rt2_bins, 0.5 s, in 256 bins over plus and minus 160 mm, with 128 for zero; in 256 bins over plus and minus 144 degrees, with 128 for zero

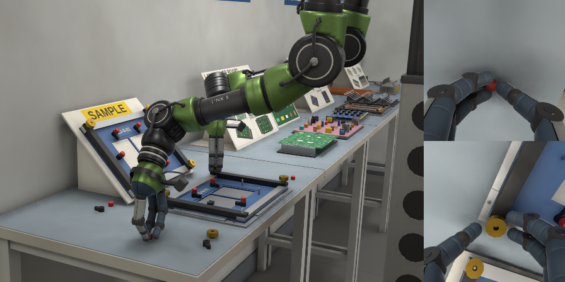R 465 -120 43, 0 0 -100, -50 87 0, 30, tips 0 -24 146, 12 23 147, -12 23 147. L 388 349 13, 0 0 -100, -4 100 0, 2, tips 0 10 145, 12 -10 147, -12 -10 147. Base. Camera -228 1308 468, 43 -88 -22, -89 -45 3

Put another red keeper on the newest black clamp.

0 76 112 171 128 128 125 195 128 128 128 128 128 128 128 128 128 120 64 162 128 128 117 255 128 128 128 128 128 128 128 128 128 128 128 128
